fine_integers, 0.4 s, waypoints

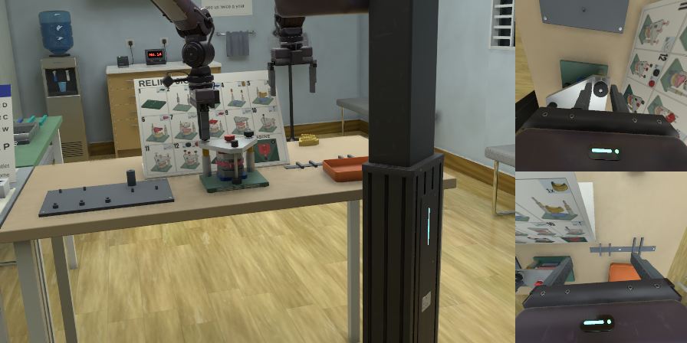R 350 -261 214, 0 0 -100, -56 -83 0, 110. L 440 23 131, 0 0 -100, 81 -59 0, 34. Base. Camera -602 1089 413, 61 -75 -26, -78 -62 -5
35007,-26121,21409,30038,-9188,-36,11000,43980,2294,13119,28017,14161,-5,3395,0,0,0

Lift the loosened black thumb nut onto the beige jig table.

34999,-26106,21427,30036,-9188,-29,11000,43959,2323,13161,31412,-298,-30,3394,-1,-8,0
